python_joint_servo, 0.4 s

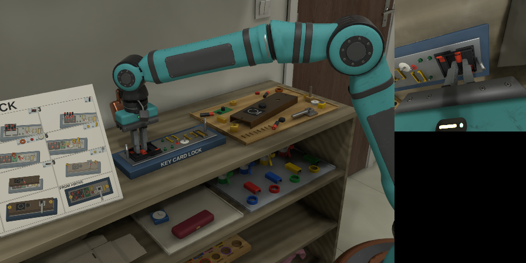R joints -25 21 83 0 76 43, 787 331 51, 0 0 -100, 31 95 0, 13. Base. Camera 32 1051 592, 54 -72 -43, -81 -59 -4
arm.servo_j([-0.429, 0.358, 1.444, -0.002, 1.335, 0.744])
arm.gripper.move(0.013)
base.move(0.000, 0.000, 0.000)

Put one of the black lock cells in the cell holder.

arm.servo_j([-0.428, 0.360, 1.443, -0.003, 1.336, 0.744])
arm.gripper.move(0.028)
